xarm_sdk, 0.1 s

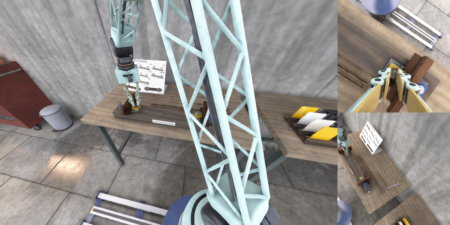R 734 188 131, 0 0 -100, 10 100 0, 18. Base. Head -20 42. Camera 59 182 597, 70 -25 -66, -34 -94 0
arm.set_servo_cartesian([733.8, 188.1, 130.7, 180.0, 0.1, 174.5])
arm.set_gripper_position(86)
base.move(0.0, 0.0, 0.0)
head.move(-19.7, 41.7)

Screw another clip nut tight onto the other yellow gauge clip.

arm.set_servo_cartesian([733.8, 188.1, 130.9, 180.0, 0.1, 153.4])
arm.set_gripper_position(40)
base.move(-0.1, -0.1, 0.0)
